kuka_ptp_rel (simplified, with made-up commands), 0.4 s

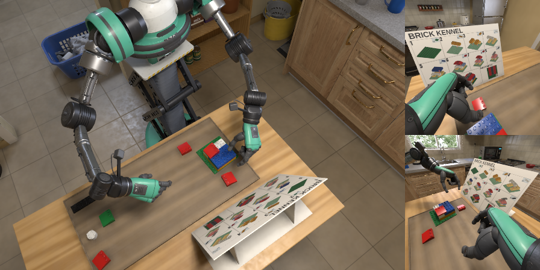R joints 33 54 -9 73 98 -88 -21, 481 -372 1060, -27 50 -82, 88 48 0, 39, tips 15 10 124, 15 84 125, 6 44 74, -10 40 66, -21 39 60. L joints 53 6 -43 70 49 -59 34, 586 -107 1038, -16 -55 -82, -96 27 1, 36, tips 15 -12 125, 15 -81 125, 6 -44 74, -10 -40 66, -22 -39 60. Torso joints 361. Base. Camera 892 -485 2014, -40 31 -86, 66 75 -4

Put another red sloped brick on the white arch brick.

R: PTP_REL {A1 -0.06, A2 -0.05, A3 -0.05, A4 0.08, A5 -0.06, A6 0.09, A7 0.04}
R: GRIP(38.7)
L: PTP_REL {A1 -0.36, A2 -6.09, A3 -4.79, A4 -13.74, A5 -1.31, A6 11.49, A7 -0.87}
L: GRIP(35.7)
